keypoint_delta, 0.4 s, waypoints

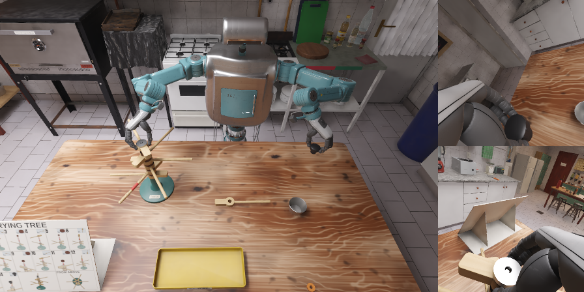R -306 665 636, 17 90 -41, -92 0 -38, 37, tips 15 20 124, 21 73 126, 4 72 125. L 403 687 647, 0 100 0, -81 0 59, 32, tips 15 -22 124, 21 -71 126, 4 -69 125. Base. Camera 979, 0 73 69, 100 0 0

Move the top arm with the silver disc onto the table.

R539441499490500500522500506t501516497i500490497m500494498 L500500500512500492488500509t502480495i498514496m501505498 B500500500
